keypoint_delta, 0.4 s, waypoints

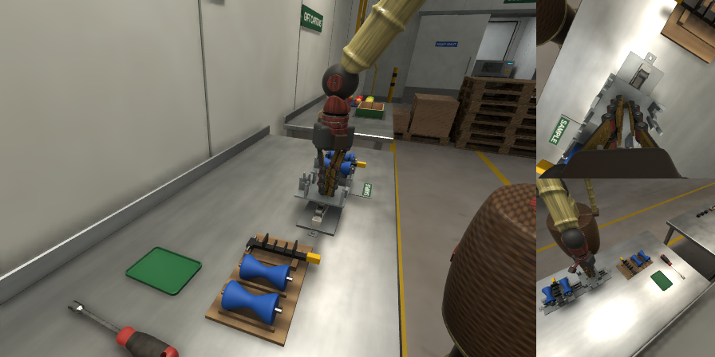R 169 333 637, 1 100 0, -98 1 -20, 9. Base. Camera 411, 1 44 90, 100 -3 0

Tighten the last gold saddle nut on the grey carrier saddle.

R500500500490499497508499501 B500500500
